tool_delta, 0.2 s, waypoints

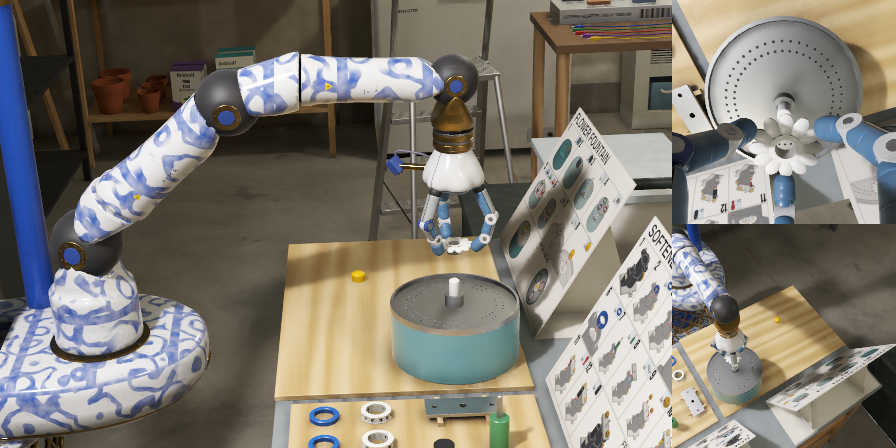R 148 674 1569, 0 100 1, 75 0 66, 51, tips 0 -32 146, 30 17 146, -29 18 146. Base. Camera 879, -2 38 93, 100 5 0

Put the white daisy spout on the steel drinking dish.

R500499521501500500486t500508498i489495497m510493497
